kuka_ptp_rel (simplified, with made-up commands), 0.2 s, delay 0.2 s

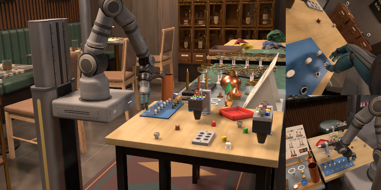R joints 4 15 46 143 -48 62 160, 278 66 36, 0 0 -100, 17 -98 0, 21, tips 13 23 105, 20 57 105, 5 56 105. Torso joints 519. Base. Camera 857 -1341 488, -38 89 -25, 92 38 -3

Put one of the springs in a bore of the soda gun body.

PTP_REL {A1 -1.01, A2 2.14, A3 -1.07, A4 -0.19, A5 -1.86, A6 -0.26, A7 2.06}
GRIP(21.3)
